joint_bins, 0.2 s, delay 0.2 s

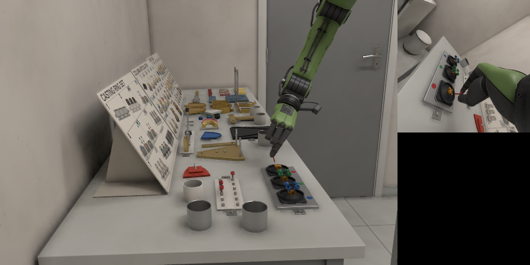R joints -50 42 96 13 4, 234 -358 63, 42 -18 -89, 77 59 24, 0, tips 15 36 124, 16 57 125, 6 44 66, -10 41 58. Torso joints 928. Base. Camera 985 229 406, -61 -74 -28, -76 65 -4

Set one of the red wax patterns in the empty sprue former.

128 128 129 127 128 0 128 128 128 128 128 128 128 128 128 128 128 128 128 128 128 128
